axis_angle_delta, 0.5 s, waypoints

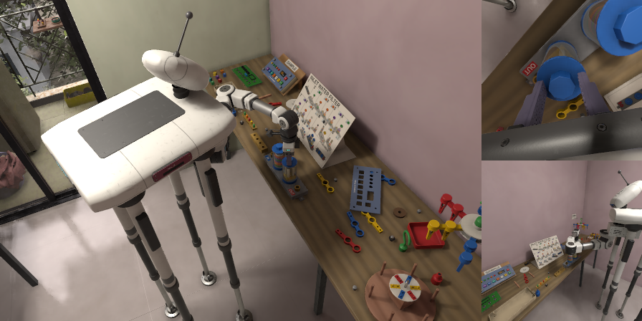R 550 -119 159, 1 -1 -100, 74 67 1, 44. Base. Camera -294 -949 1334, 41 58 -70, 76 -64 -10

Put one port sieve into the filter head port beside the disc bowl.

position: 0.0 0.1 1.9; rotation: 0.47 -0.41 -0.78 0.4; gripper: 4.4
